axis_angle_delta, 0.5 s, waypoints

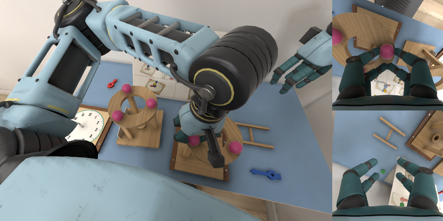R 483 -202 250, 0 0 -100, -66 75 0, 40, tips 18 -29 131, 19 28 131, -19 27 130, -19 -28 131. L 261 7 202, 7 3 -100, -46 89 0, 25, tips 18 19 131, 19 -22 131, -19 -7 126, -19 7 126. Head 21 58. Camera 117 24 517, 49 19 -85, 36 -93 0

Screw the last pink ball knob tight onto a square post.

right position: 0.0 0.0 0.0; rotation: -0.99 0.07 -0.08 0.1; thumb: 0.0 0.0 0.0; index: 0.0 0.0 0.0; middle: 0.0 0.0 0.0; ring: 0.0 0.0 0.0
left position: -0.4 0.5 0.2; rotation: 0.00 0.00 1.00 18.5; gripper: 3.9; thumb: 0.0 0.9 0.0; index: 0.0 -0.6 0.0; middle: 0.0 -1.8 0.4; ring: 0.0 1.8 0.4
